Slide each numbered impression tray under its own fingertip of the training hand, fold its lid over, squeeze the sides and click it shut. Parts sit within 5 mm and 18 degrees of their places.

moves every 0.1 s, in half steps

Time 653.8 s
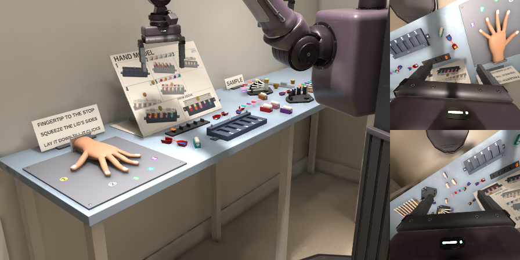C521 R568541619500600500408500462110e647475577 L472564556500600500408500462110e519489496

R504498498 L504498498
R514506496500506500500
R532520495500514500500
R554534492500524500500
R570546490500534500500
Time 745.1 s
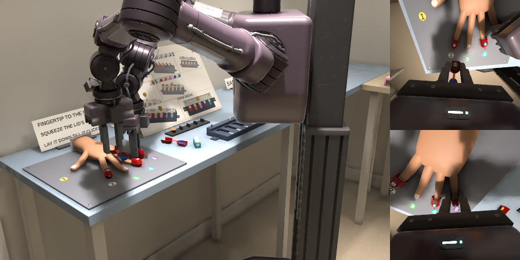C521 R452621523500600500509500600020e478517585 L444602486500600500580500559025e481512425

hold
hold
hold
R502490500
R506476500e506484500
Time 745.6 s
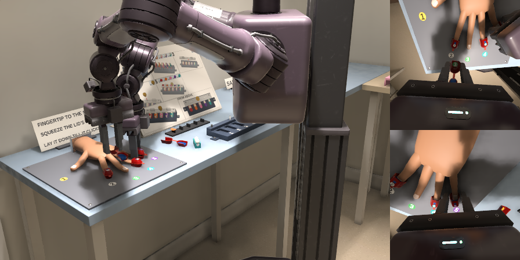C521 R452621523500600500509500600030e478517585 L444602486500600500580500559025e481512425

R508474502500500502495e508482500
hold
hold
hold
hold
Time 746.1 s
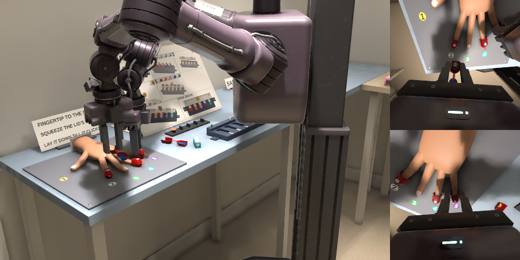C521 R452618523500600500509500600025e479515585 L444602486500600500580500559025e481512425

R502498502500500500495
hold
R502498502500500500497
hold
hold
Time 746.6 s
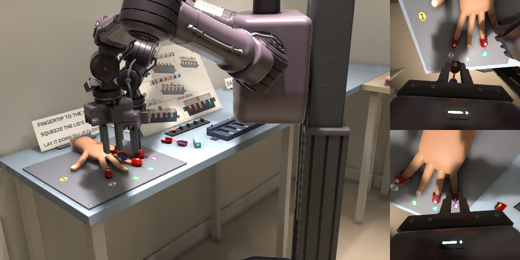C521 R452618523500600500509500600017e479515585 L444602486500600500580500559025e481512425

R502504500
R502510500
R500510502500500500495
hold
R502502502
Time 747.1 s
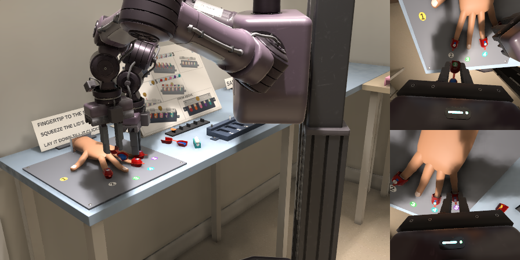C521 R452619523500600501509499600015e479516585 L444602486500600500580500559025e481512425

hold
R502500502498500500495
R502500502
R502502502
R500504502
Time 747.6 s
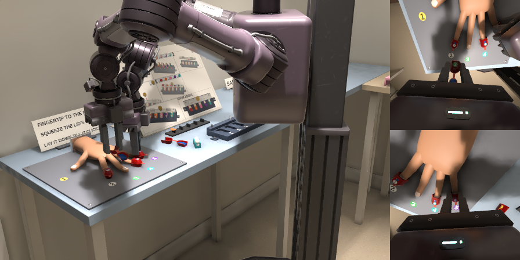C521 R452619523500600500509500600015e479516585 L444602486500600500580500559025e481512425

R500506502
R500510502
hold
hold
R500506502500500502510
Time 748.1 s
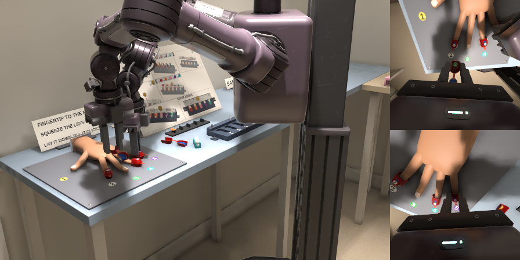C521 R452620523500600500509500600015e479516585 L444602486500600500580500559025e481512426

R500500502502500502515
hold
hold
hold
hold
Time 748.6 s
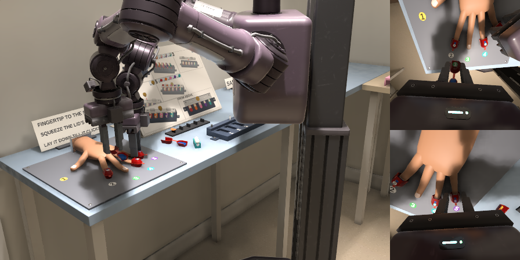C521 R452620523500600501509499600030e479516585 L444602486500600500580500559025e481512425

hold
R502494502
R502480502
R502460504
R504434512
R505420528
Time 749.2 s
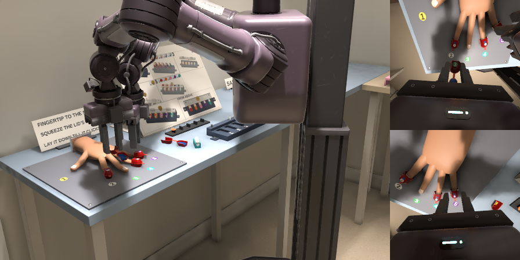C521 R452611524500600501509499600030e481512587 L444602486500600500580500559025e481512425

R510436558
R515462588e533472575
R515484596e533484577
R513496586e528494567
R510500564500500498500e522498547
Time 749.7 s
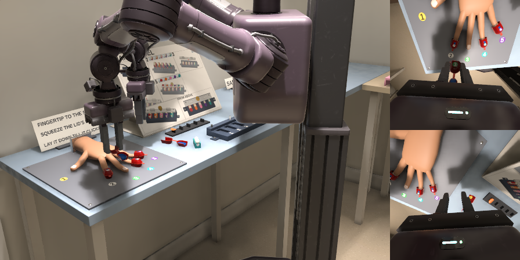C521 R455602545499600500509500600030e490505606 L444602487500600500580500559025e481512425

R507498542
R505498520
hold
hold
hold
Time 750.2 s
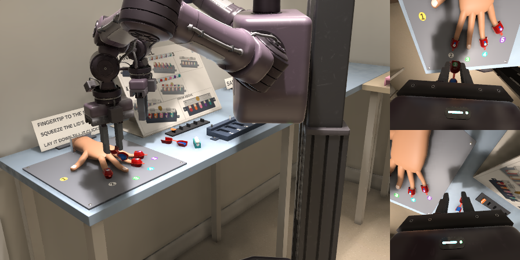C521 R455601551500600500509500600030e492505610 L444602486500600500580500559025e481512425

hold
L518498507500496500500
L534500513500490500500
L545500516500488500500
L549500516500486500500
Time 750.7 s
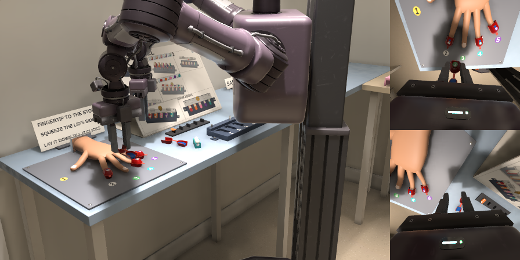C521 R455602551500600500509500600030e492505610 L450602489500600500577500564025e481512425

L541500515500488500500
L528500511500492500500
R502500502 L514500506
hold
hold
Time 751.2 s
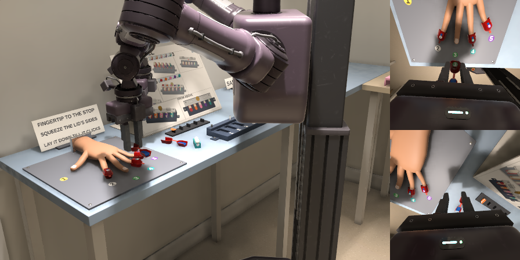C521 R455602551500600500509500600030e492505610 L456602491500600500572500569025e482512424

hold
L500514504
L496532508
L492546512
L490554512500502500500e473516525
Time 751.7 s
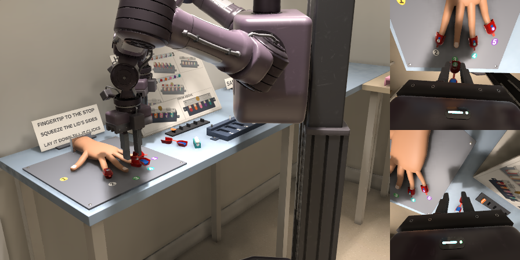C521 R455602551500600500509500600030e492505610 L454610493500600500573500569025e478515427

L492556510
L496552508
L498542506
L498530504
L500518504
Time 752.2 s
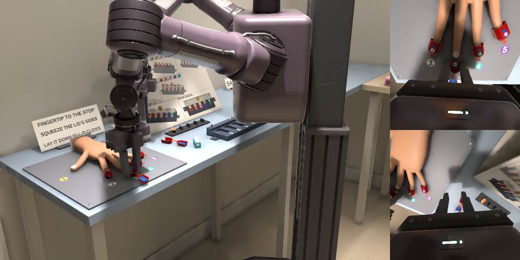C521 R455602551500600500509500600030e492505610 L453622494500600500573500568025e473520431

L498510504
L492504508
L488502514
L489502516
L489502516
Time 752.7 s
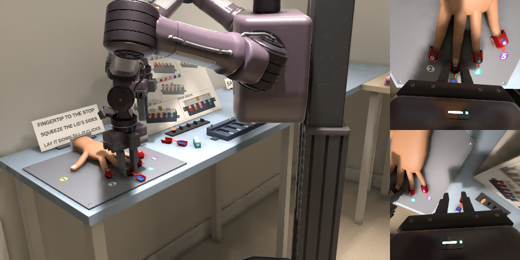C521 R455602551500600500509500600030e492505610 L450623497500600500573500568025e471521434

L490500514
L492500510
L492498508
L494498508
hold
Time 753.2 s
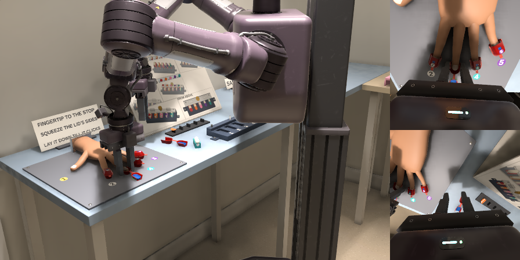C521 R455602551500600500509500600030e492505610 L448623500500600500573500568025e469521437

hold
hold
L504496500500500500510
hold
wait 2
L504496496
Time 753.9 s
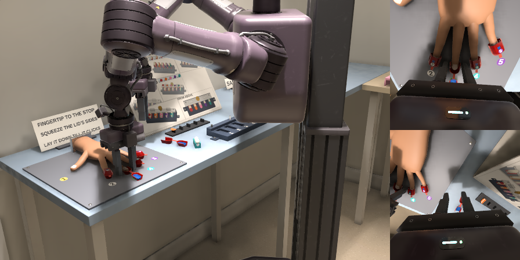C521 R455602551500600500509500600030e492505610 L448623499500600500573500568034e469521437

L516496485
L529496473
L537494463
L537494461e527494459
L533496469
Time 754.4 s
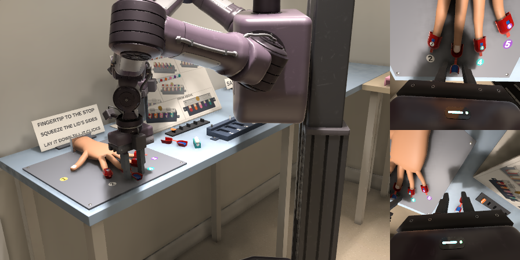C521 R456602551500600500509500600030e492505610 L456622491500600500573500568034e475520428

L525496477
hold
L504498498
hold
hold
L502498500500500500497
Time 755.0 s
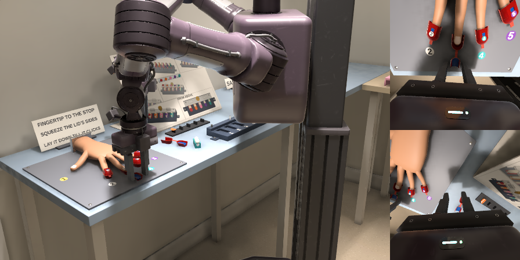C521 R455602551500600500509500600030e492505610 L458622489500600500573500568034e477520425

L502500500500500500496
hold
hold
L502498502500500500497
hold
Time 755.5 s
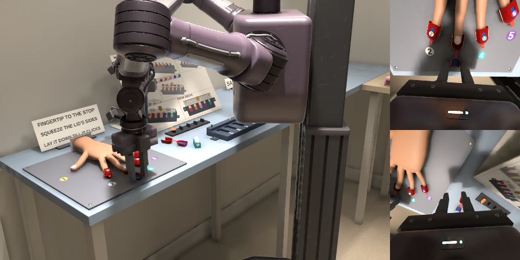C521 R455602551500600500509500600030e492505610 L458622489500600500573500568028e477520425

L502498502500500502497
hold
L502498500500500500497
hold
L502498500500500500497
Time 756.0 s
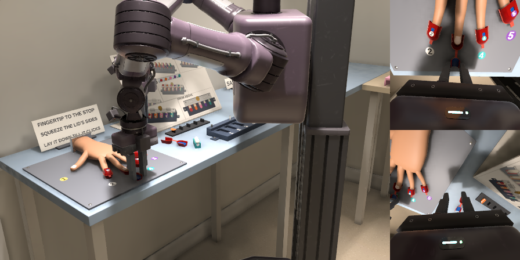C521 R455602551500600500509500600030e492505610 L458622489500600500573500568020e477520425

hold
hold
L502494502
L502488502
L500482504
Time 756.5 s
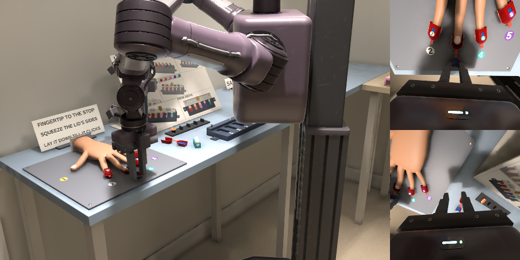C521 R455602551500600500509500600030e492505610 L458620489500600500573500568020e477520425

L496476506
L492474512
L489474516
L485480521
L481486523
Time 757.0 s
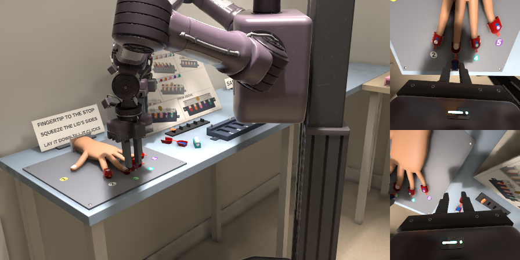C521 R455602551500600500509500600030e492505610 L454614493500600500573500568020e477517427

L479494523
L479500525
L481506525
L483510523
L485516517
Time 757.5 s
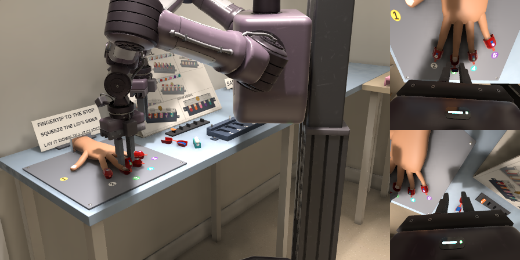C521 R455602551500600500509500600030e492505610 L448616499500600500573500568020e472517434

L488518512
L494516508
L496516506
L498512504
L500508502e496500510
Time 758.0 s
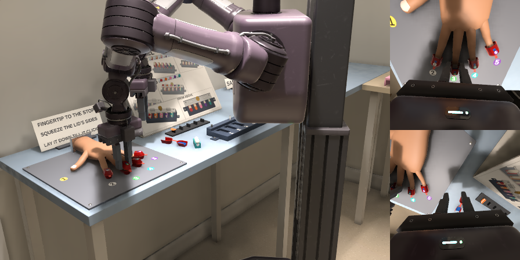C521 R455602551500600500509500600030e492505610 L446620501500600500573500568020e470519437

L502506502
L502506500
hold
hold
L502504500500500500510
hold
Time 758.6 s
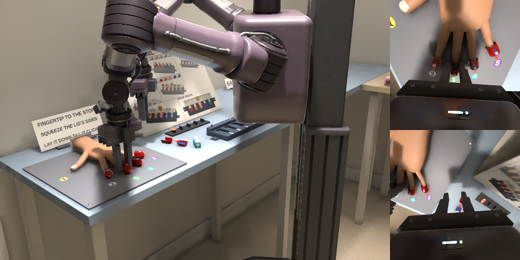C521 R455602551500600500509500600030e492505610 L446621501500600500573500568020e470519438

hold
hold
hold
hold
L504494500
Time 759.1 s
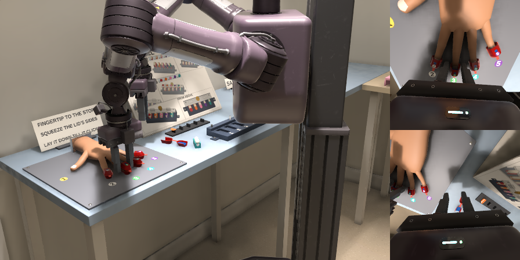C521 R455602551500600500509500600030e492505610 L446621501500600500573500568030e470519438

L506482498
L506474496
L504480498
hold
hold
L502500500500500500495
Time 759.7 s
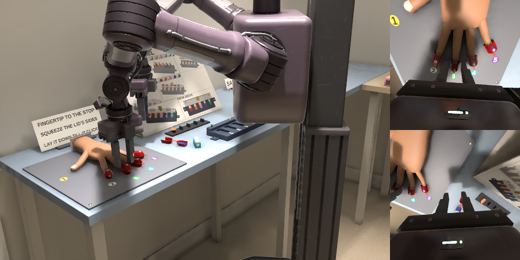C521 R455602551500600500509500600030e492505610 L447617500500600500573500568030e471518437

hold
hold
hold
hold
L502498502500500500495
hold
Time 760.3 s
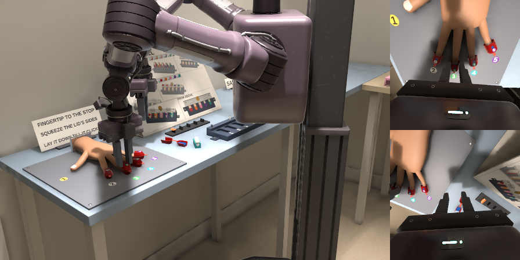C521 R455602551500600500509500600030e492505610 L447618500500600500573500568020e471518437

hold
L502500500
L500506500
L500512502500500500495
hold
L502506500500500500495
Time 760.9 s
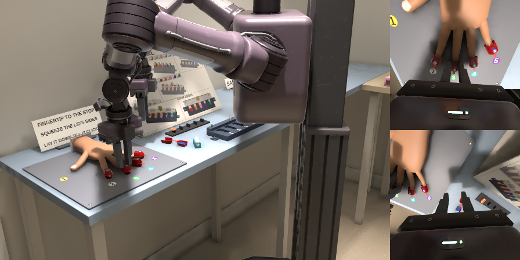C521 R456602551500600500509500600030e492505610 L447619500500600500573500568017e470518437

L502504500
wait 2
L502506500
L502508502
L500510502
L500514502
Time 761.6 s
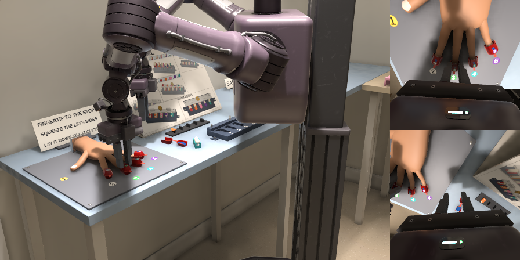C521 R456601551500600500509500600030e492505610 L447619500500600500573500568016e470518437

L500516502
hold
L500516502
hold
hold
L500506502500500500510
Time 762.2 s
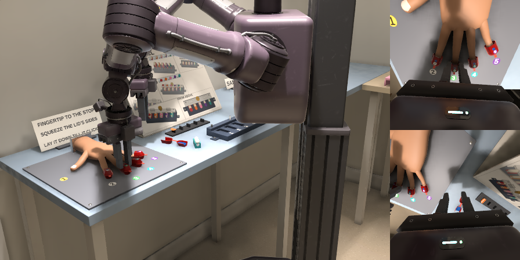C521 R456602551500600500509500600030e492505610 L447619501500600500573500568017e470519438

L500500502500500500513
L500498502
hold
L504496500
L504496500
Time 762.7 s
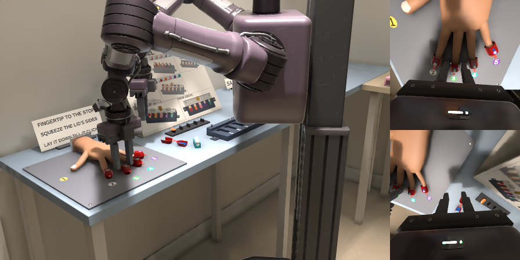C521 R455602551500600500509500600030e492505610 L446619501501600500573500568030e470518438

L504492498
L504490498
L504492498
hold
hold
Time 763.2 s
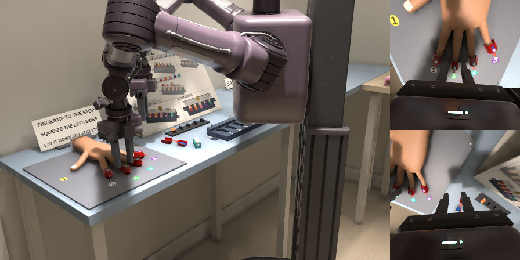C521 R455602551500600500509500600030e492505610 L447617500500600500573500568030e471518437

hold
L502500502500500500495
L502500504
L500506504
L500512502
hold
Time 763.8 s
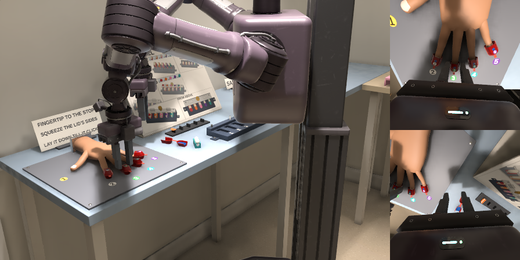C521 R455602551500600500509500600030e492505610 L447619501501600500573500568025e470519437

L502502500500500502495
hold
L502498500500500500495
hold
L502498502500500500495
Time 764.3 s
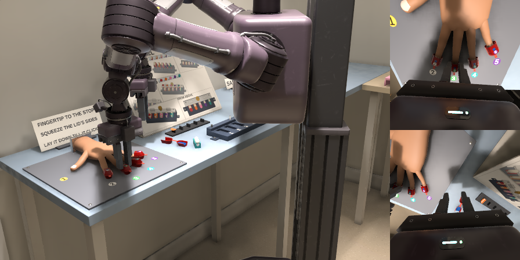C521 R455602551500600500509500600030e492505610 L447619501500600500573500568016e470519437

hold
L502498502500500500495
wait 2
L502500502
L500502502
L500504502
